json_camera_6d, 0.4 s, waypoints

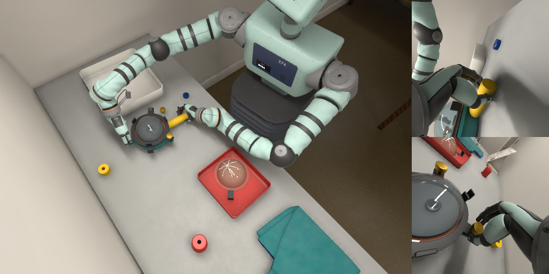R -310 0 1015, 0 48 88, 41 80 -44, 32, tips 13 17 104, 18 62 105, 3 62 106. L -102 -88 1137, -54 41 73, 56 83 -5, 25, tips 15 -20 104, 20 -58 105, 6 -58 105. Base. Camera 979, 1 -48 -88
{"right": {"position": [-0.310, 0.000, 1.015], "rotation": [0.914, -0.354, 0.198, 0.406, 0.800, -0.441], "gripper": 0.032, "thumb": [0.013, 0.017, 0.104], "index": [0.018, 0.062, 0.105], "middle": [0.003, 0.062, 0.106]}, "left": {"position": [-0.102, -0.088, 1.137], "rotation": [0.627, -0.378, 0.681, 0.558, 0.828, -0.053], "gripper": 0.025, "thumb": [0.015, -0.020, 0.104], "index": [0.020, -0.058, 0.105], "middle": [0.006, -0.058, 0.105]}, "base": [0.000, 0.000, 0.000]}

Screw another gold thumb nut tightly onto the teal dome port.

{"right": {"position": [-0.310, 0.001, 1.014], "rotation": [0.915, -0.352, 0.196, 0.403, 0.803, -0.440], "gripper": 0.022, "thumb": [0.013, 0.022, 0.104], "index": [0.018, 0.057, 0.105], "middle": [0.003, 0.055, 0.105]}, "left": {"position": [-0.102, -0.086, 1.137], "rotation": [0.623, -0.386, 0.681, 0.566, 0.823, -0.050], "gripper": 0.010, "thumb": [0.025, -0.072, 0.066], "index": [0.016, -0.020, 0.082], "middle": [0.004, -0.035, 0.094]}, "base": [0.000, 0.000, 0.000]}
